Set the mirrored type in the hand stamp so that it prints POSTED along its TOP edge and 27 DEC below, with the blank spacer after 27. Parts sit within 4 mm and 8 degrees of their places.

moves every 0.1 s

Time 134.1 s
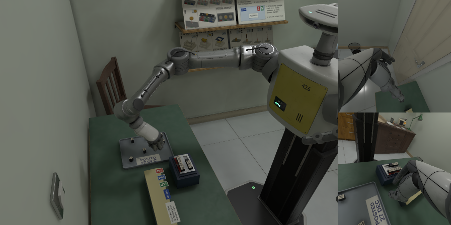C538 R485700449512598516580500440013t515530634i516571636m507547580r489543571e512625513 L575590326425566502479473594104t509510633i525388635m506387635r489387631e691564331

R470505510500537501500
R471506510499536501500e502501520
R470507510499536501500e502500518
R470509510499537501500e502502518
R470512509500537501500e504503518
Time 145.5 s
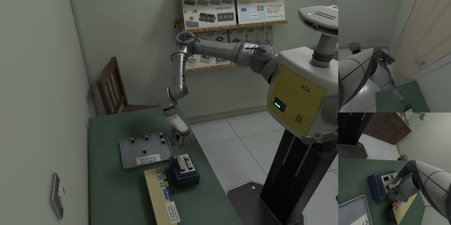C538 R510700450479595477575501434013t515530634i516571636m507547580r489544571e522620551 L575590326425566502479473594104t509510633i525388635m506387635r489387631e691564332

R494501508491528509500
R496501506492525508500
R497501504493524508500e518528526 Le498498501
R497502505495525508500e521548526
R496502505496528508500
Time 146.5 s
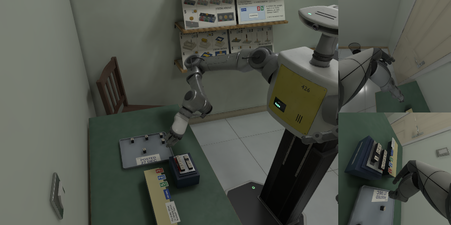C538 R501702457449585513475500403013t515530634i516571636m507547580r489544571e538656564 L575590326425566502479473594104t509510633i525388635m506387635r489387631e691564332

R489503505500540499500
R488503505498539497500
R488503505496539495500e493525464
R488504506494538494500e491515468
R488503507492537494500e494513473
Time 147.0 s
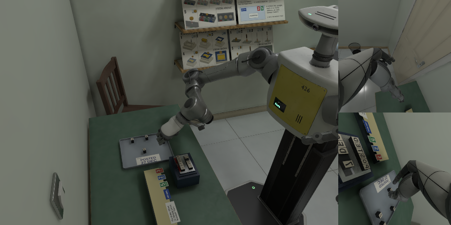C538 R495705461475591534420500440013t515530634i516571636m507547580r489544571e535670548 L575590326425566502479473594104t509510633i525388635m506387635r489387631e691564332

R488504509489537494500e500516478
R489504509487536494500
R489505510484535496500
R490505510482535498500
R491506511481534500500
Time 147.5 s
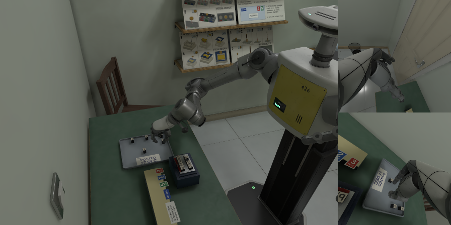C538 R490707464500599514400500499013t515530634i516571636m507547580r489544571e539680541 L575590326425566502479473594104t509510633i525388635m506387635r489387631e691564332

R492507511480533502500
R492508511480533504500e521524496
R493508511479532507500
R494509510480531510500
R495510510481531513500e533532489
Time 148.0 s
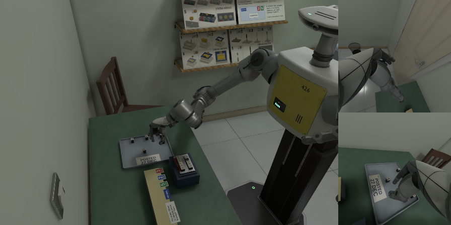C538 R486711468491598482412500548013t515530634i516571636m507547580r489544571e551693539 L575590326425566502479473594104t509510633i525388635m506387635r489387631e691564332

R496511509481531515500
R497513508483530517500
R497515508485529519500
R496515506487528519500
R497515505490524517500e521515483
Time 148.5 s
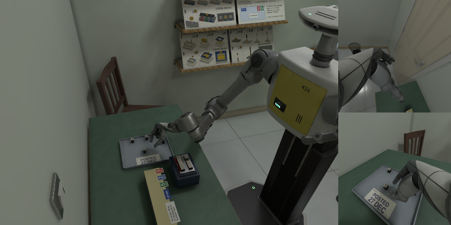C538 R481717472447580470452501588013t515530634i516571636m507547580r489544571e568707531 L575590326425566502479473594104t509510633i525388635m506387635r489387631e691564332

R497514504493519514500e513510486
R497513504496512510500
R497511503498506506500
hold
R500502502
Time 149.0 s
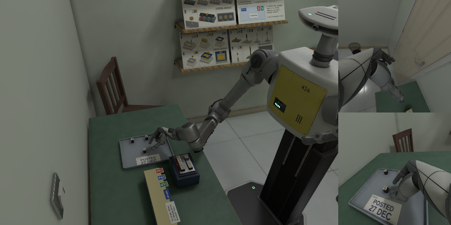C538 R479722473434571476466500594013t515530634i516571636m507547580r489544571e572710527 L575590326425566502479473594104t509510633i525388635m506387635r489387631e691564332

hold
hold
R491499499500501500500
R481500497
R478505495
R482510496
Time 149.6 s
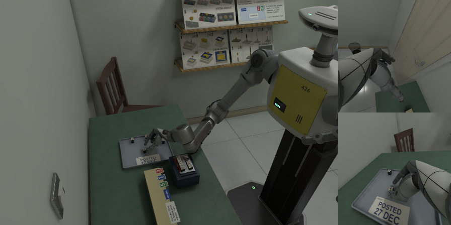C538 R473723472434571476466500594013t515530634i516571636m507547580r489544571e569709524 L575590326425566502479473594104t509510633i525388635m506387635r489387631e691564332

R490512498e494497497
R497510501
R500506502
hold
hold
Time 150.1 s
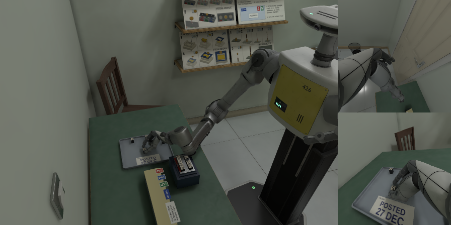C538 R470726471433570476466500594013t515530634i516571636m507547580r489544571e567708523 L576590326425566502479473594104t509510633i525388635m506387635r489387631e691564332

Rt500501500i500497500
Rt501504500i501494500
hold
Rt501504500i501494500
Rt501504500i500494500
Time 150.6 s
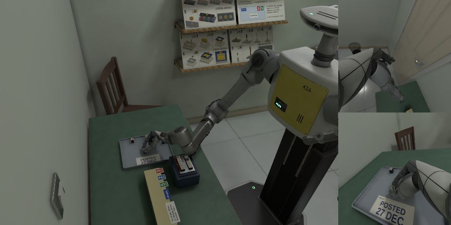C538 R470726471433570476466500594006t516534634i517564636m507547580r489544571e567708523 L576590326425566502479473594104t509510633i525388635m506387635r489387631e691564332

Ri500494500
Ri500496498
Rt500507498i501492497m500500498r500500498
Rt501513496i502488495m500500496r500500497
Rt501515495i502487495r500500497
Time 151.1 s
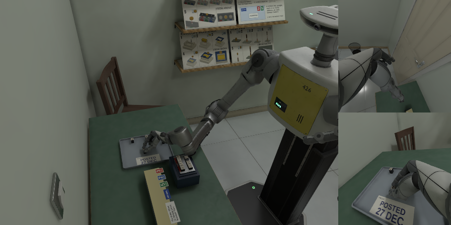C538 R470726471433570476466500594003t516535634i517562635m507548577r489544569e567708523 L576590326425566502479473594104t509510633i525388635m506387635r489387631e691564332

Rt501515495i502485495m500500497r500500497
Rt501515495m500500497r500500497
Rt501514495m500500497r500500497
Rt500509497i501492497m500500497r500501497
Rt500507498i501494498m500500497
R500502501t500508498m500500499
R500493501t500508498r500500501
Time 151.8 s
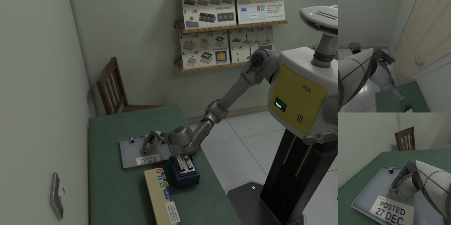C538 R470726471433570476466500594003t516535634i517561635m507548572r489545563e567708523 L576590326425566502479473594104t509510633i525388635m506387635r489387631e691564332

R501481501500499500500t500508498m500500501
R504466500500491500500t500505499e495494514
R510457499501482500500t500503500i501497499e494491528
R518458496501475501500t499495502i499504502m499499508r500499507e498489539
R515475496500481501500t500498502i500501502
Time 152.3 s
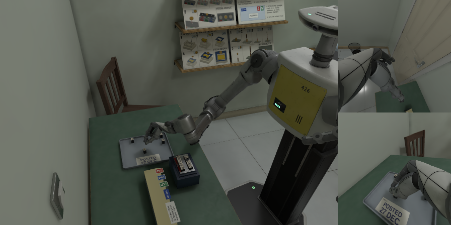C538 R474711469440571463447499585000t517541633i518556634m507547575r489544566e566705533 L575590326425566502479473594104t509510633i525388635m506387635r489387631e691564332

R507491498500491500500t500502501i499499501
Ri500496500
Rt501506500
Rt500502499
Rt501507497i502492497m500500499r500500499
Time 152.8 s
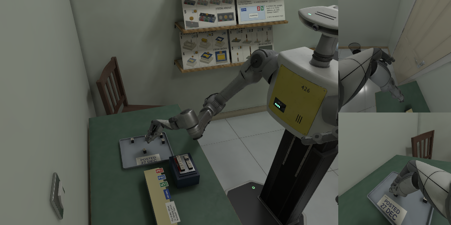C538 R475709468443571459441499580000t517542635i518556636m506547580r489544571e566704536 L575590326425566502479473594104t509510633i525388635m506387635r489387631e691564332

R501499501t500505498i501494498m501500496r500500497e495496503
Rr500500497e484485514
Rm500500497r500500497e473474523
R500499501m500500497r500500497e468467526
Rr500501498e468464524
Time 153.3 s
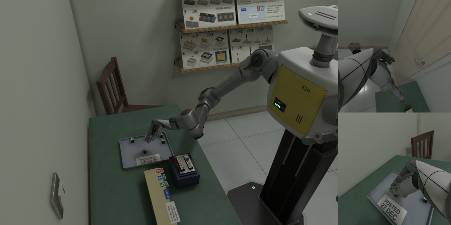C538 R476709468442571459441498581000t517543634i518555635m507547575r489544567e557695544 L575590326425566502479473594104t509510633i525388635m506387635r489387631e691564332

Rt501504499r500501498e468462520
Ri501496499e471464516
Re481476509
hold
R501499501
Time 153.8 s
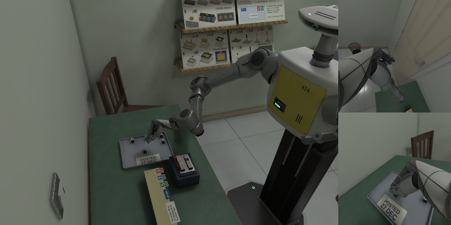C538 R476708468442571459441499581000t517543634i518555636m507547574r489545565e546682550 L575590326425566502479473594104t509510633i525388635m506387635r489387631e691564332

Rt501504499
hold
R499500501501497499500t500503499i500497499
R496500501504489495500t500498499i500503500m500500502r500500502
R493499502508480492500t499491500i498515502m500500505r500499505e491471522
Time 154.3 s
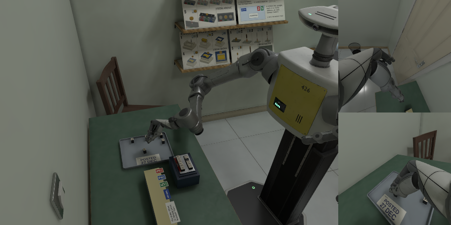C538 R475709468447573457436498577000t517541634i518555635m507547574r489545566e545680552 L575590326425566502479473594104t509510633i525388635m506387635r489387631e691564332

R492499503511472489500t498488500i499513500m500500506r500499506e487459527
R491500503514467489500i498516500e486454526
R492500502515465490500e486454521
R492499501516464492500e486456514
R493500500516464494500e486459508
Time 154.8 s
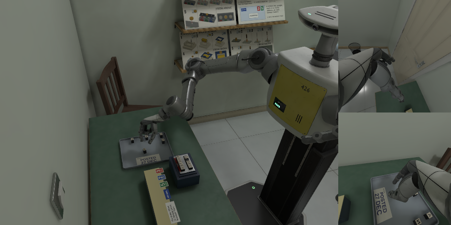C538 R472710468482589458407498537013t515530634i517571636m507547580r489544572e538658563 L575590326425566502479473594104t509510633i525388635m506387635r489387631e691564332

R494500499516463497500e486463503
R495501499515463499500e487467500
R496501499514463501500e488469498
R496501500512463503500t500501500
R497501500511462504500
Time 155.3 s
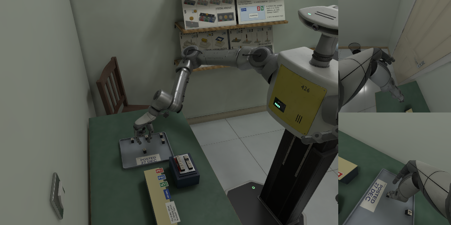C538 R470712468504598480404499473014t515529634i516572636m507547580r489544572e532642563 L575590326425566502479473594104t509510633i525388635m506387635r489387631e691564332

R498502500509462504500
R498503499507462505500
R498504499505461505500
R498503500504461504500
R497502501503464504500
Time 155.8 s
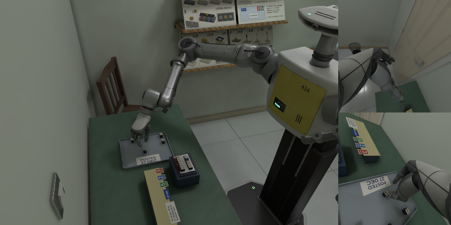C538 R469714469503600498448500415013t515530634i516572636m507547580r489544572e526628557 L575590326425566502479473594104t509510633i525388635m506387635r489387631e691564332

R497502501502466503500
R498503500501465502500e492516483
R499503499500463501500
R500505500500463500500
R499505500500465499500
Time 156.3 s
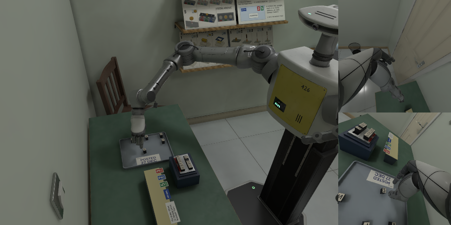C538 R467716469498600500507500400013t515530634i516572636m507547580r489544572e522632549 L575590326425566502479473594104t509510633i525388635m506387635r489387631e691564332

R500505499500471499500
R500504499500478499500
R501502500501487499500
R501500501
hold
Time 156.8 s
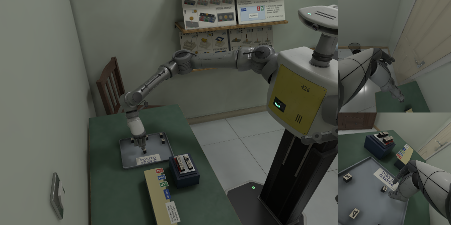C538 R466718469500600500539500408013t515530634i516572636m507547580r489544572e519638539 L575590326425566502479473594104t509510633i525388635m506387635r489387631e691564332

hold
R506505502
R510512503500499500500
R510517503
R506518502
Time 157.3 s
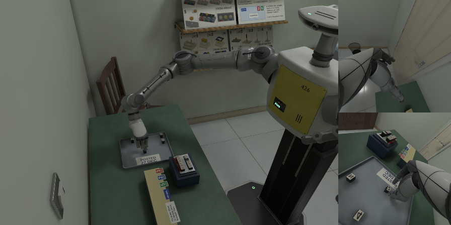C538 R469722470500600500540500408013t515530634i516572636m507547580r489544572e520641540 L575590326425566502479473594104t509510633i525388635m506387635r489387631e691564332

R503514501e499507494
R502510501
R501504500
hold
R501499501
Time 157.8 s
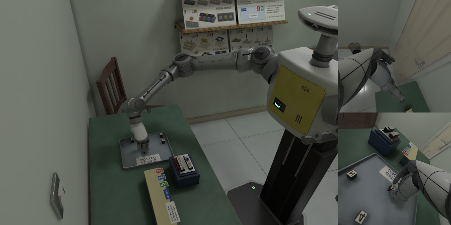C538 R469727470500600500540500408013t515530634i516572636m507547580r489544572e520643539 L575590326425566502479473594104t509510633i525388635m506387635r489387631e691564332

Rt500502500i500497500
Rt501505500i500494500
Ri500494500
Rt501505500i501494500
Rt501504500i501494500
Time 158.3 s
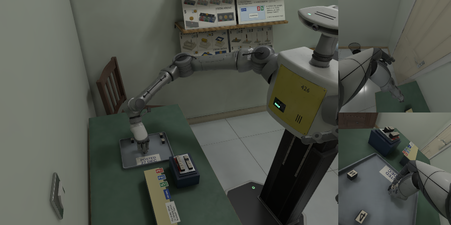C538 R469727470500600500540500408005t516535635i517566636m507547580r489544572e520643539 L575590326425566502479473594104t509510633i525388635m506387635r489387631e691564332

Rt500501499i500497499
Rt501506498i501492497m500500499r500500499
Rt501512496i502487495m500500496r500500497
Rt501515495i502486495
Rt501515495m500500496r500500497
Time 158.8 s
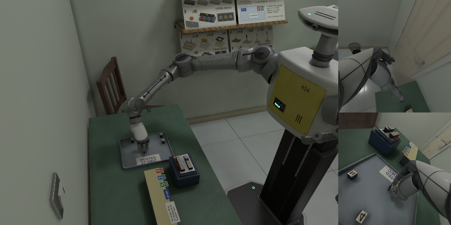C538 R469727470500600500540500408003t516536634i517564635m507547577r489544569e520643539 L575590326425566502479473594104t509510633i525388635m506387635r489387631e691564332

Rt501514496m500500497r500500497
Rt501514496m500500497r500500497
Rt501514496m500500497r500500497
R501498500t501514496m500500497r500501497
R501489500t501514496m500500497r500501497
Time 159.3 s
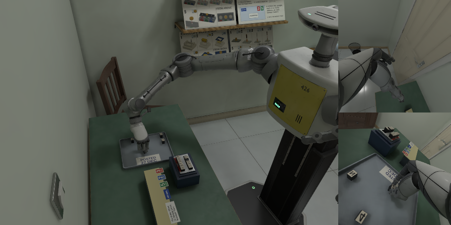C538 R469727470500600500540500408004t516536634i517564635m507547572r489544564e520643539 L575590326425566502479473594104t509510633i525388635m506387635r489387631e691564332

R502478500500498500500t501514496m500500497r500501497
R505465499501492500500t501514496m500500497
R510457496501484500500t501514495m500501497r500501498e494479495
R519457491501475501500t501514495e493479491
R529462486501469501500t501514496r499502499e492482487
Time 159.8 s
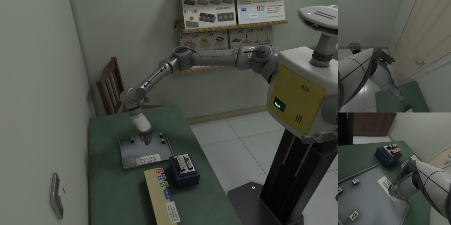C538 R475709468498600501563502422004t516536634i517564635m507548568r489546560e519634540 L575590326425566502479473594104t509510633i525388635m506387635r489387631e691564332

R537472482501466500500t501514496e492489483
R539480481501465500500t501514496e493494481
R541487481501465500500t501514496e493497479
R542491481501464500500t501514496e493498477
R543495480501464500500t501514496e493501474
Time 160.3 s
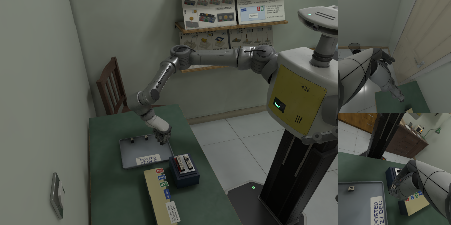C538 R495701458496600500596504473004t516536634i517564635m507548568r488547560e516629533 L575590326425566502479473594104t509510633i525388635m506387635r489387631e691564332

R543497480501465500500t501514496e494503474
R543500480501469500500t501514495e495504475
R541502481500473500500t501514495e495504474
R536504483500478500500t501514496
R531506486500484500500t501514496
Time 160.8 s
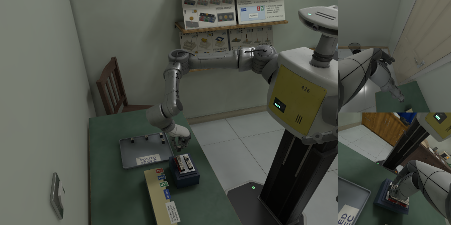C538 R513702449495600499598505518004t516536634i517564635m507548568r488547560e514631522 L575590326425566502479473594104t509510633i525388635m506387635r489387631e691564332

R524506490500492500500t501514496
R517505494500497500500t501514496
R509502498t501514496
Rt501514496
Rt501514496
Rt501514496
